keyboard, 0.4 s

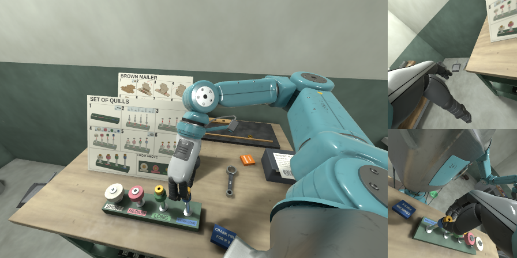R -19 330 199, 0 100 0, -43 0 -90, 15, tips 16 29 124, 24 59 126, 7 60 126. L -465 309 37, 0 100 0, 72 0 -70, 96, tips 15 12 123, 21 -106 124, 4 -106 125. Base. Head -46 36. Camera 1310, 0 59 81, 100 0 0

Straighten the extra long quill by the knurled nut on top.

R> d2 f3 w1 x15 thumb -1 -1 0
